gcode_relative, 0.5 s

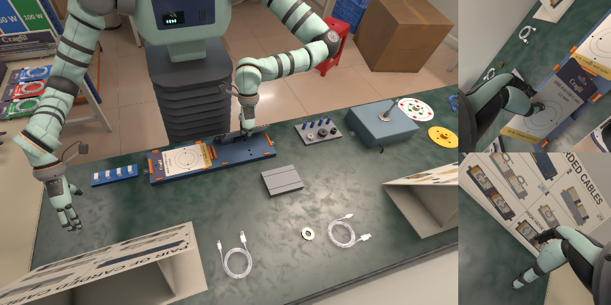R 523 -403 108, 0 0 -100, 100 0 0, 81, tips 13 -10 103, 18 89 104, 3 90 105. L 372 113 103, -27 -1 -96, -96 3 27, 0, tips 13 -31 105, 17 -43 105, 4 -43 106. Base. Camera 877 -99 723, -56 18 -81, 28 96 2

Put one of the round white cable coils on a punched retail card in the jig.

T2 G91 G1 X23.7 Y-0.2 Z-27.7 A0.6 B-0.2 C1.0 S41.2
T2 M100 (thumb) -0.2 19.9 0.1
T2 M100 (index) 0.0 -21.9 0.0
T2 M100 (middle) 0.0 -21.1 -0.1
